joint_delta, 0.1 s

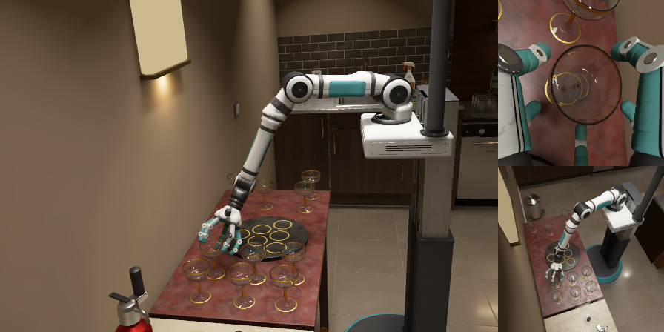R joints -17 75 78 -71 -28 145, 699 319 115, 38 58 -72, 68 -70 -21, 111, tips 0 -64 147, 61 -20 147, 37 51 147, -37 51 147, -60 -20 147. Torso joints 981. Camera 247 1717 954, 20 -92 -35, -98 -18 -8

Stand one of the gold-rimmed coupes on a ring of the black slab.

R498520481510500491501t500501500i500500500m500500500r500500500l500500500
